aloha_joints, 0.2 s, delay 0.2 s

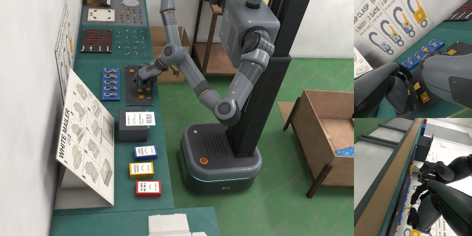R joints 84 41 -122 117 -20 -79 66, 538 -2 38, 86 -32 -40, 42 89 18, 0, tips 18 34 107, 25 57 109, 6 44 67, -13 41 60. L joints 31 48 -51 128 17 -88 70, 517 104 33, 4 1 -100, -100 -3 -4, 4, tips 18 -32 108, 25 -61 109, 6 -44 75, -13 -40 67. Torso joints 547. Camera 687 1324 1040, -20 -69 -69, -98 17 11
[0.534, 0.832, -0.891, 2.233, 0.297, -1.532, 1.222, 0.04, 0.018, -0.032, 0.108, 0.025, -0.061, 0.109, 0.006, -0.044, 0.075, -0.013, -0.040, 0.067, 1.463, 0.709, -2.121, 2.038, -0.358, -1.380, 1.149, 0.01, 0.018, 0.034, 0.107, 0.025, 0.057, 0.109, 0.006, 0.044, 0.067, -0.013, 0.041, 0.060, 0.547]

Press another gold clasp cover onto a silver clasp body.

[0.525, 0.771, -0.933, 2.238, 0.209, -1.662, 1.348, 0.04, 0.018, -0.032, 0.108, 0.025, -0.060, 0.109, 0.006, -0.044, 0.075, -0.013, -0.040, 0.067, 1.446, 0.753, -2.211, 1.964, -0.702, -1.306, 1.194, 0.00, 0.019, 0.037, 0.106, 0.025, 0.054, 0.107, 0.006, 0.044, 0.067, -0.013, 0.041, 0.060, 0.547]
